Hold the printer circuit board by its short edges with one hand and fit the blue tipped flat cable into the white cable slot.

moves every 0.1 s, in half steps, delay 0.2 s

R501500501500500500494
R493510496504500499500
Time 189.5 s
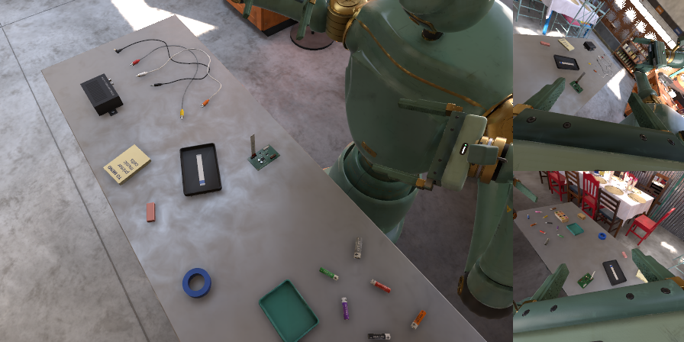C558 R510603400475546415409458504110e490629485 L557613339422530555540457581110e609663282

R482526487511500498485 L501498501
R467546476521500494500
R453562470527500491490
R447572467531500490500
R446574466534500490489 L500500500
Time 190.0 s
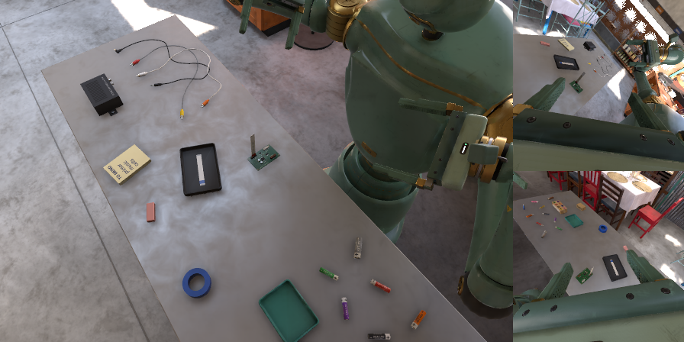C558 R503612395477558422407462499083e489630483 L557613339422530555540457581110e609663282

R446574466536502491500
R443576466536502491489
R443574466536500491500
R444572467534500490493
R444572467536502491500
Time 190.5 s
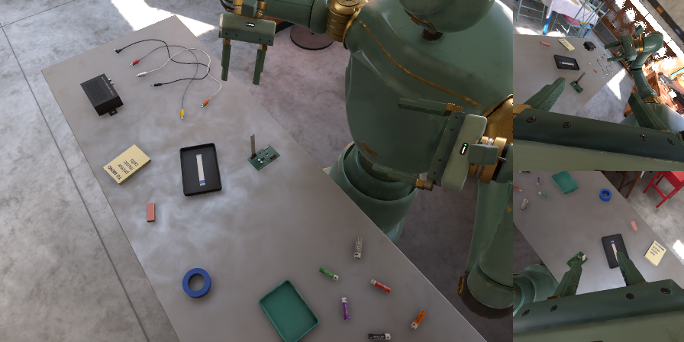C558 R488631386484581444404473488061e485630473 L557613339422530555540457581110e609663282

R444574467536502491496
R443572466534502493500
R444570467533502491500
R444570467536500491500
R444568467534500493500
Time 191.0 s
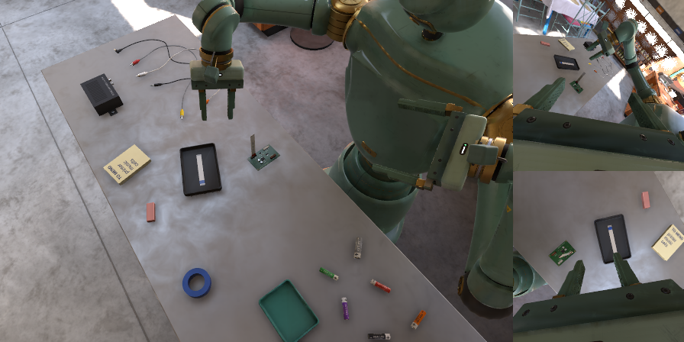C558 R474651377493596472402488483050e482628458 L557613339422530555540457581110e609663282

R449570469531500493500
R453578473529502492494
R465574480520502495500
R485562490508500500500
R497540497e500530494
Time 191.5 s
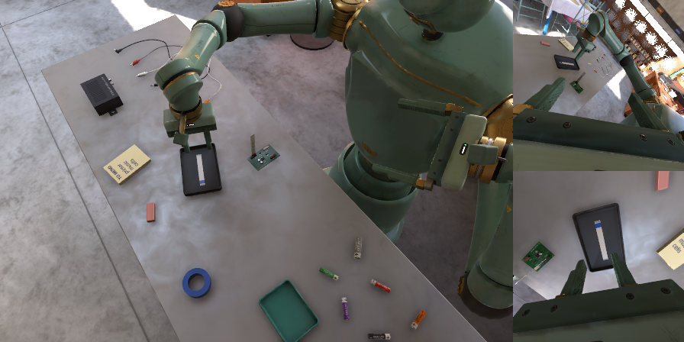C558 R461671370501600499402501481044e483628438 L557613339422530555540457581110e609663282

hold
R501502501
hold
hold
R500510494
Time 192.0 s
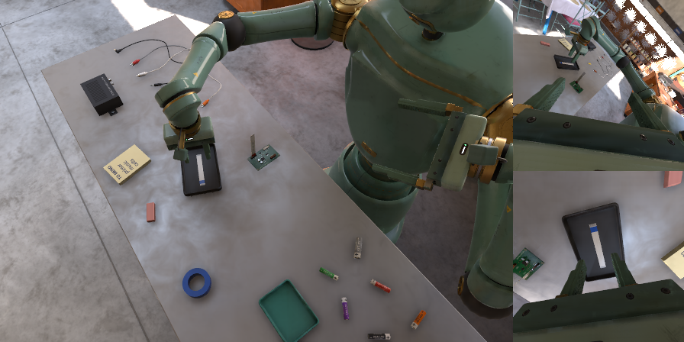C558 R461676369500600500402500481044e483632437 L557613339422530555540457581110e609663282

R502526487
R502540484501500499500
R502544487
R502538493
R503530497
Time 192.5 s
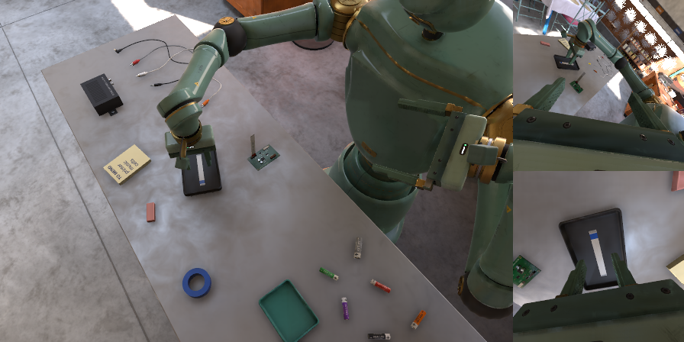C558 R461683367501600500402501481044e483636434 L557613339422530555540457581110e609663282

R501522501
R501518501
R500516500
hold
hold
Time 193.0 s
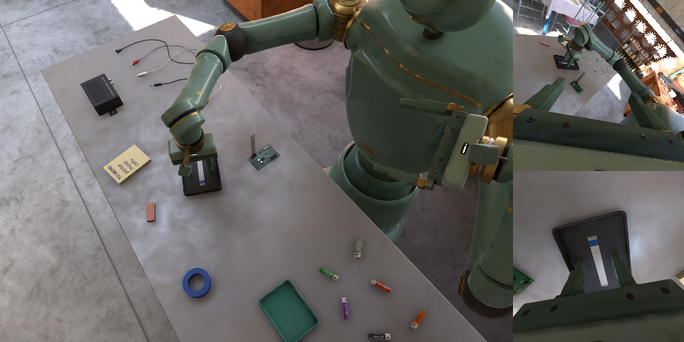C558 R461687366500600500402500481044e484638435 L558613339422530555540457581110e609663282

R500510500
R499504501500500500497
hold
R501502501500500500497
hold
R501502501500500500497
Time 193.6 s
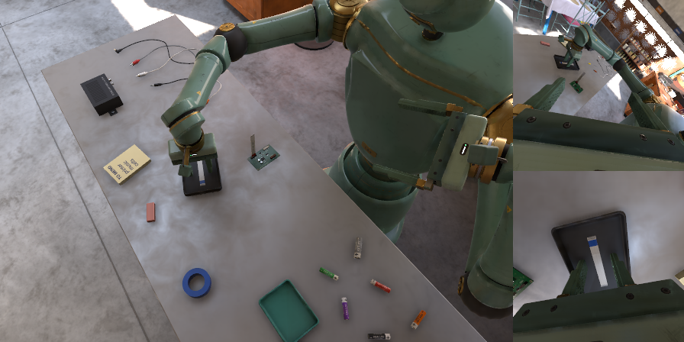C558 R461687366500600499402500481038e484638435 L557613339422530555540457581110e609663282

hold
R500502500500500500497
hold
R500502500500500500497
hold
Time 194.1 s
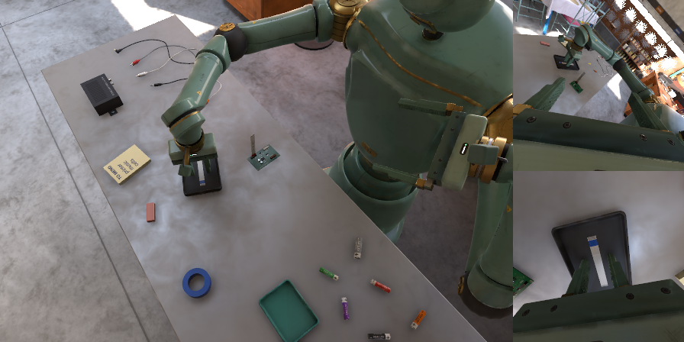C558 R461687366500600499402500481032e484638435 L557613339422530555540457581110e609663282

R501502501500500500497
hold
R501502501500500500497
hold
R500502500500500500497
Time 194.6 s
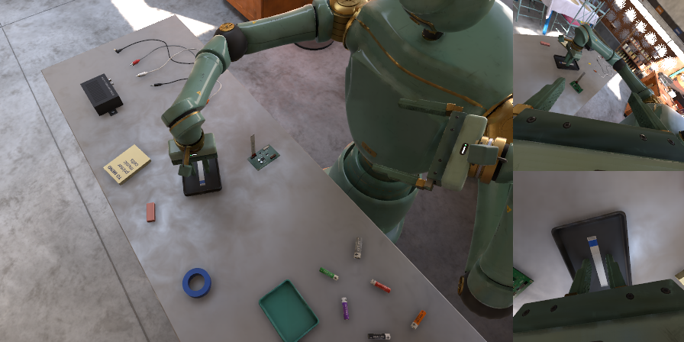C558 R461687366500600499402499481023e484638435 L557613339422530555540457581110e609663282

hold
R500502500500500500497
hold
R501502501500500500497
hold
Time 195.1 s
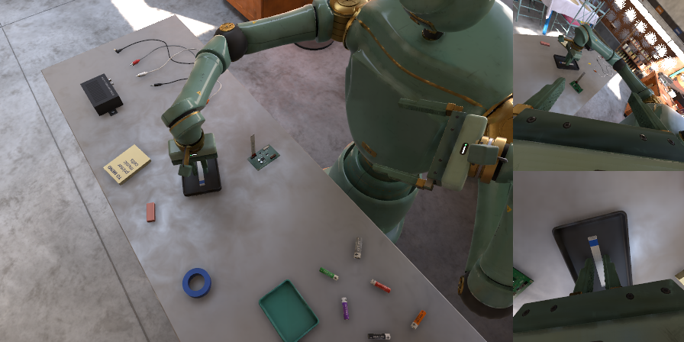C558 R461687366500600499402500481017e484638435 L557613339422530555540457581110e609663282

R501502501500500500497
hold
R500504500501500499497
hold
R499504501500500500497
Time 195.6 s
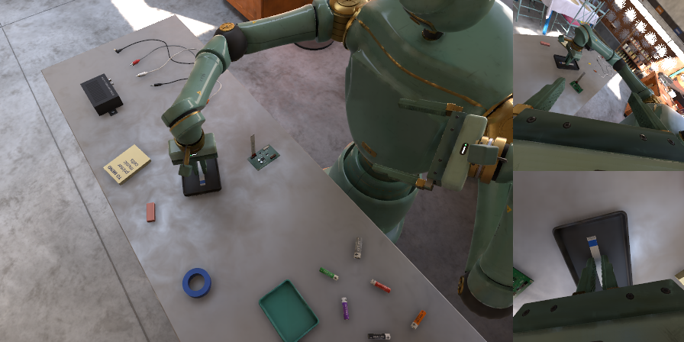C558 R461687366500600500402500481006e484638435 L557613339422530555540457581110e609663282

hold
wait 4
R501494501
R501482501500500500525
R500466500
R499458501500500500528
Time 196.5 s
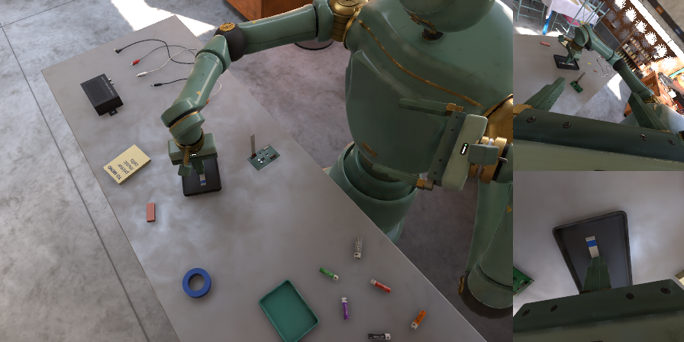C558 R461687366500600500402500481001e483637435 L557613339422530555540457581110e609663282

R499462501
R501472501
R501484501
hold
hold
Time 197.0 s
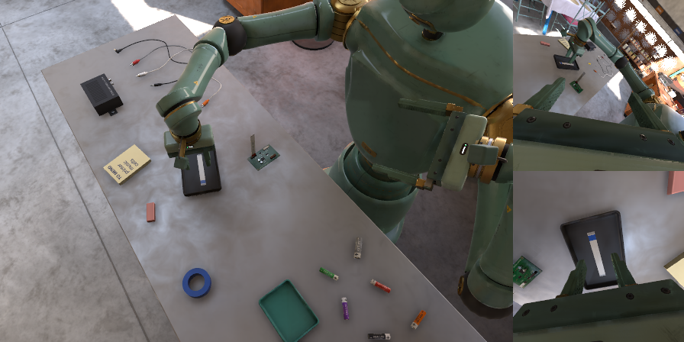C558 R461678366500600500402500481043e483632435 L557613339422530555540457581110e609663282

hold
R503514500
R506530500
R506538500500498500500
R503534500
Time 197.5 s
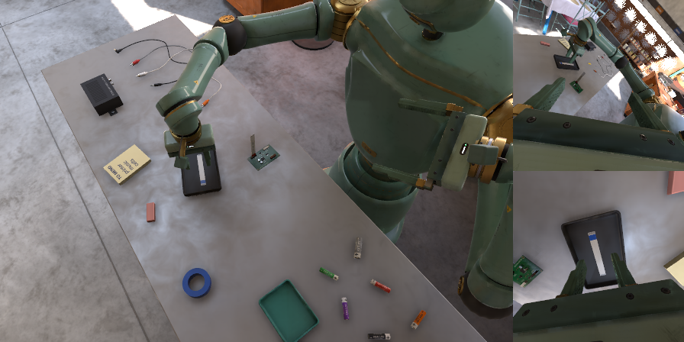C558 R461681366500600500402500481043e483634435 L557613339422530555540457581110e609663282

R501526501
R500520500
R500518500
R500516500e501516499
R501516501501500499500e502516496
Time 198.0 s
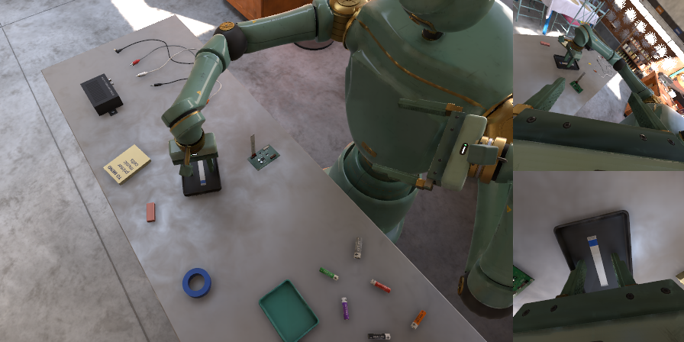C558 R461687366500600499402500480043e484638435 L557613339422530555540457581110e609663282

hold
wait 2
R501512501
R500508500500500500497
hold
R501506501500500500497
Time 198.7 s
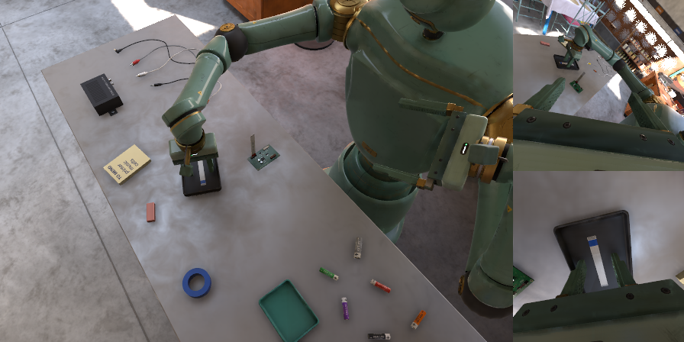C558 R461687366500600499402499480041e484639435 L557613339422530555540457581110e609663282

hold
R500506500500500500497
hold
R500506500500500500497
L500500500
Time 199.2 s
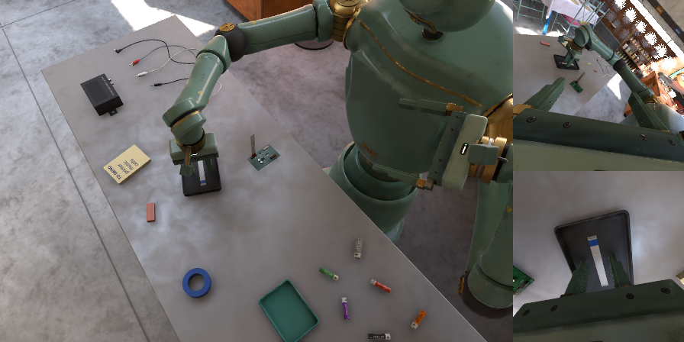C558 R461687366500600499402500480035e484639435 L557613339422530555540457581110e609663282

R500506500500500500497
hold
R500506500500500500497
hold
R500506500500500500497
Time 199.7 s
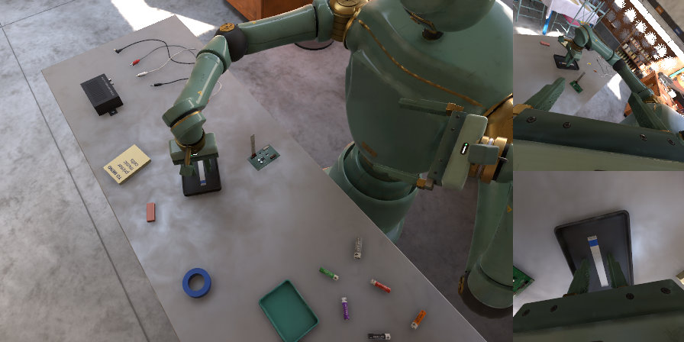C558 R461687366500600499402500480026e484639435 L557613339422530555540457581110e609663282

hold
R500506500500500500497
hold
R500506500501500499497
hold
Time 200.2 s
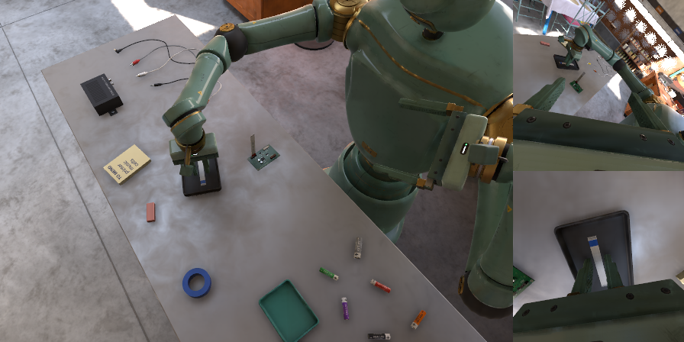C558 R461687366500600499402500481021e484639435 L557613339422530555540457581110e609663282

R500506500500500500497
hold
R501506501500500500497
hold
R501506501501500499497
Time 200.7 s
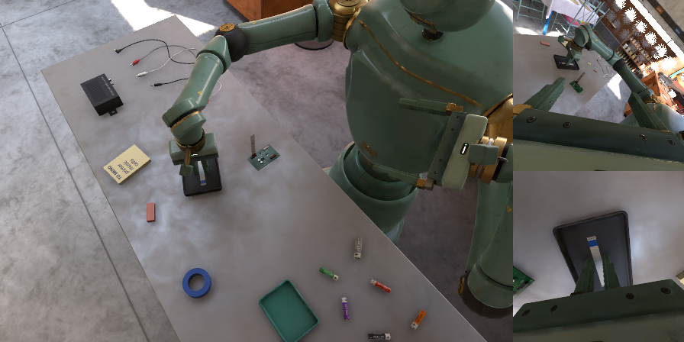C558 R461687366499600499402499481013e484639435 L557613339422530555540457581110e609663282

hold
hold
hold
R501506501500500500496
R501506501500500500508
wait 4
R501496501
R501484501
R500464500
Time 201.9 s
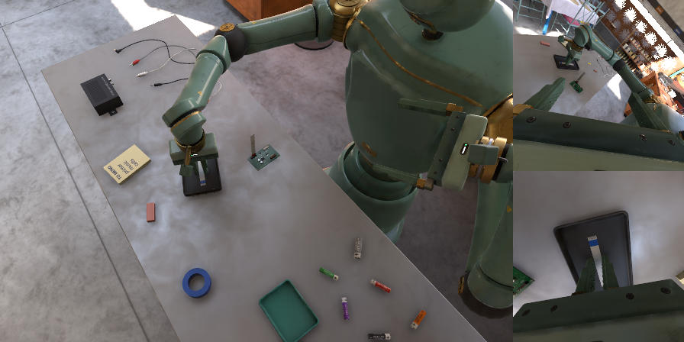C558 R461687366500600499402500481012e484639435 L557613339422530555540457581110e609663282

R502454493
R505462476
R507478461
R509490451
R507498449
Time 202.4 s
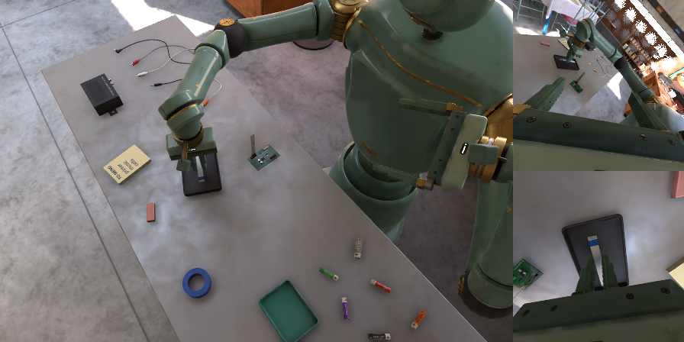C558 R462680363500600500402500481013e484633430 L557613339422530555540457581110e609663282

R507510455
R507520463
R504524477
R503524492500502500500
R500514500
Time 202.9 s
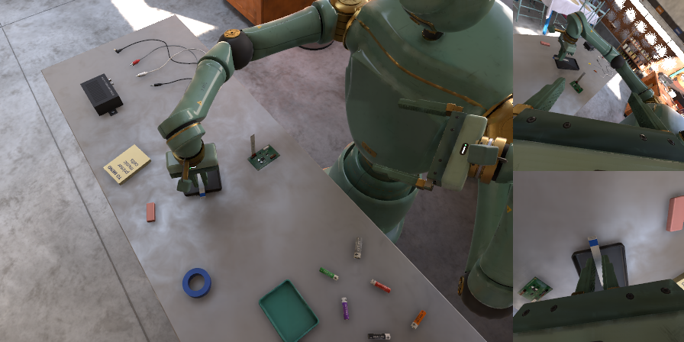C558 R463682352500600500402500481013e488634419 L557613339422530555540457581110e609663282

hold
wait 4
R501498501
hold
hold
hold
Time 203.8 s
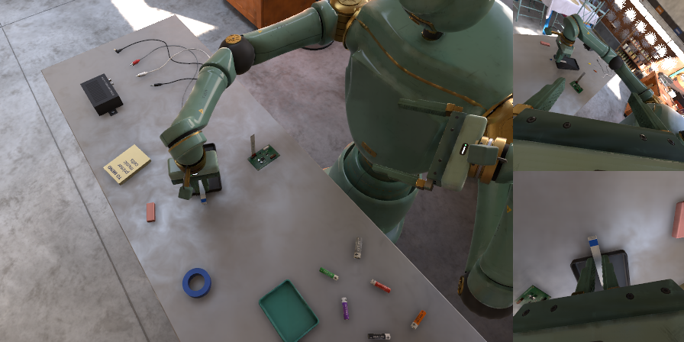C558 R463684351500600500402500481013e488635419 L557613339422530555540457581110e609663282

R501500501500500500515
hold
hold
hold
R501492501500500500497
R501480501
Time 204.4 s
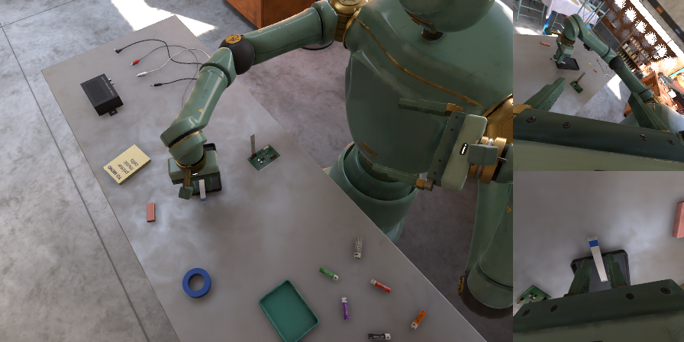C558 R464684351500600500402500481028e488635419 L557613339422530555540457581110e609663282

R501472501
R500468500499500501503
R500474500
hold
hold
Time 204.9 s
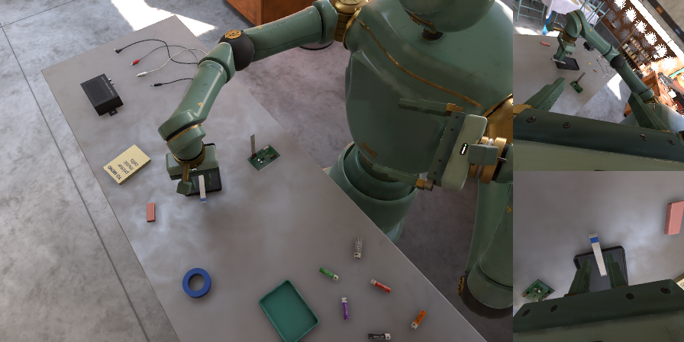C558 R464678351500600499402500481028e488631419 L557613339422530555540457581110e609663282

hold
hold
hold
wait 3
R504500499499500499500
R510502496497502494500
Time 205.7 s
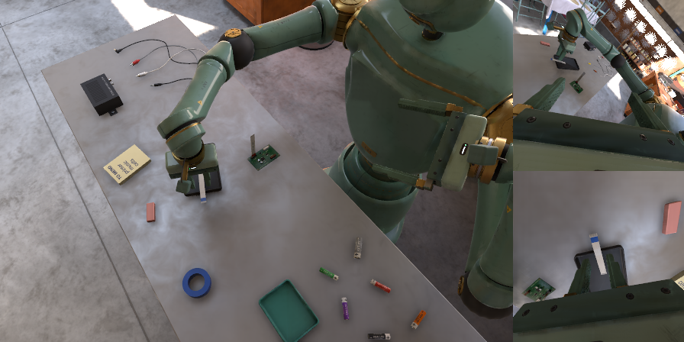C558 R464678351500600499402500481028e488631419 L557613339422530555540457581110e609663282

R516504493496504493500
R522504491493504490500
R527504488491506487500e497504508
R533506486489508483500e497500508
R539506483488510481500e495502510
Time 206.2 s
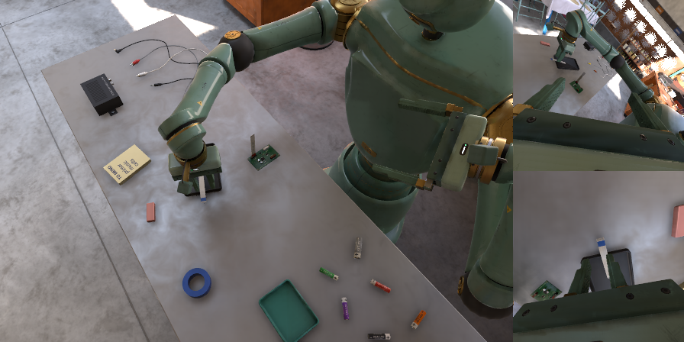C558 R468679349507600495401506484028e488633420 L557613339422530555540457581110e609663282

R545504480487510477500e495506510
R550502478487514471500e495508510
R555498476486516467500e495508510
R560494474486520464500e495508513
R565486472484522460500e495508515
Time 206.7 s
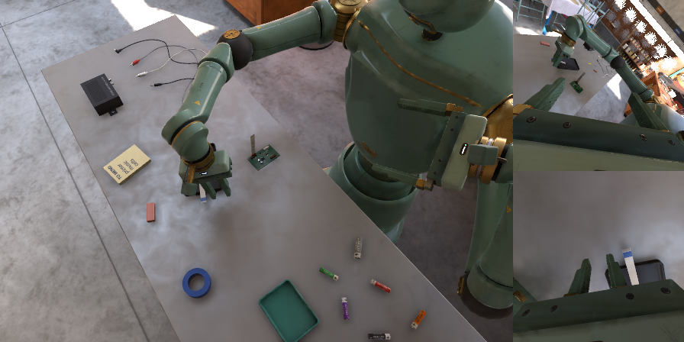C558 R480681343528594482404527494028e487634422 L557613339422530555540457581110e609663282

R567480473486526456500e494510517
R568472470489528450500e495512515
R568464470492532445500e495514515
R563456471495534439500e495512518
R558448471498538433500e495512521
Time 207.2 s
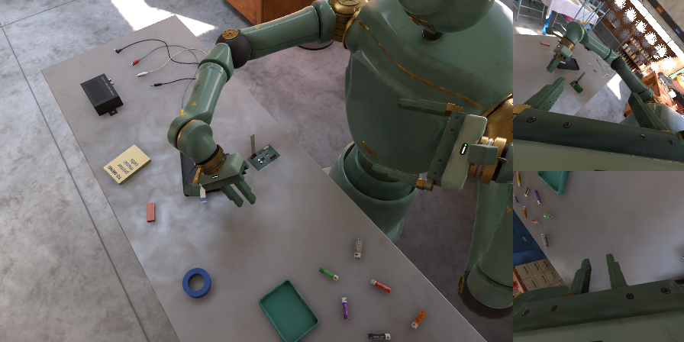C558 R497675335556574462423563510028e486637426 L557613339422530555540457581110e609663282

R549440471502540429500e495514521
R539434472507540422500e495514521
R525432474511540418500e496514523
R511432473516540414500e496516523
R497434473523540410500e496514523
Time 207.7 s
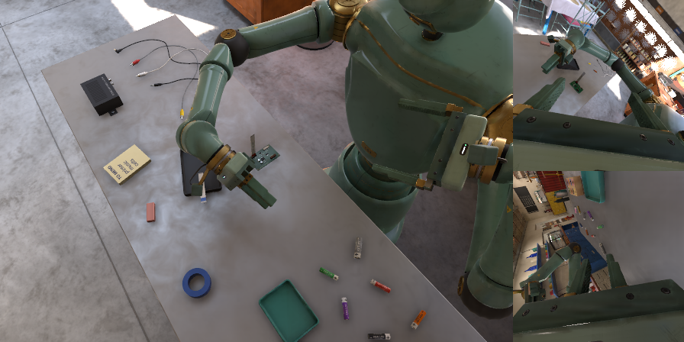C558 R508660328574532440485594531028e485639431 L557613339422530555540457581110e609663282

R481444474527540406500e496516523
R467452476530538403500e498514524
R453464479533536401500e498514524
R440480480537536397500e498512524
R427496483542534395500e498510524
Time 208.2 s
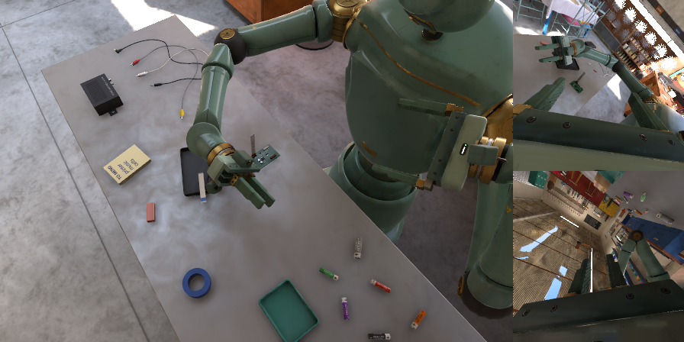C558 R502646321557491418569559542028e484642436 L557613339422530555540457581110e609663282

R420508487542534395500e498506524
R411520493540534394500e496502523
R407530497542534392500
R405536504540536391500
R410542513538536394500
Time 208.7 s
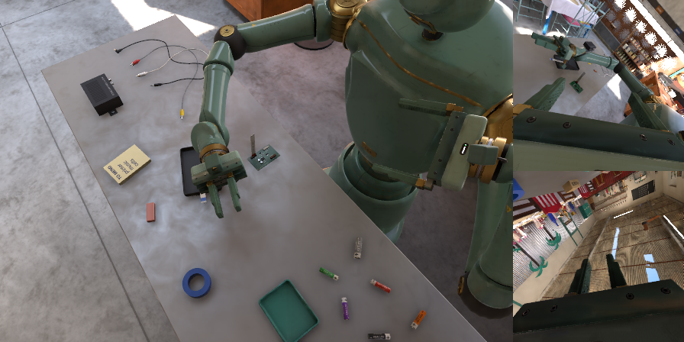C558 R480649318517489402590460520028e483643442 L557613339422530555540457581110e609663282

R416546521535536394500
R425546529533536395500
R441546533530536398500
R453544538527534403500e498478516
R469542540526532407500
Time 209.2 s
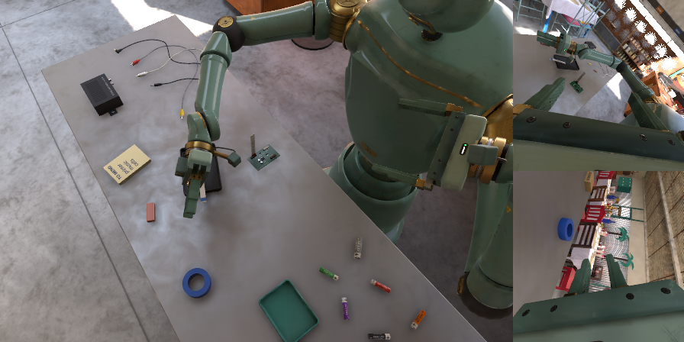C558 R460661324488519403517404479028e482640447 L557613339422530555540457581110e609663282

R480534540524532412500
R494532541521530417500
R504524540520528421500
R511518539519524427500
R516512534518522434500
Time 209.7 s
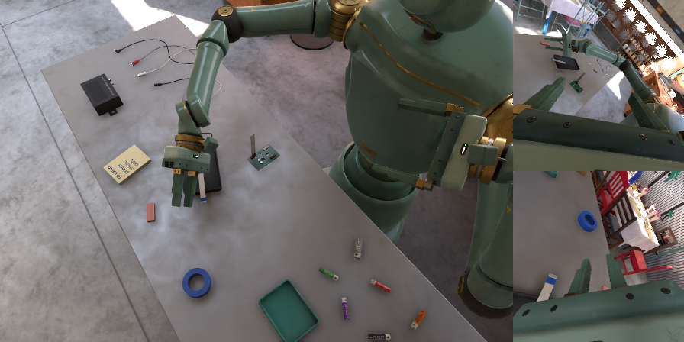C558 R456671334490548413438429468028e482635451 L557613339422530555540457581110e609663282

R519508532515520440500
R522502529513518447500
R522500526511514454500
R520498522511512459500
R518496516510510466500
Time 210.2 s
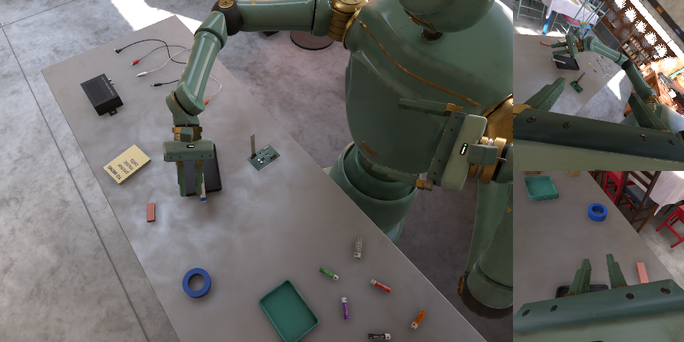C558 R461673342505561421406475476028e482632454 L557613339422530555540457581110e609663282

R515494513508508473500
R514496512506504480500
R508498509505502487500
R504498504502502493500
hold
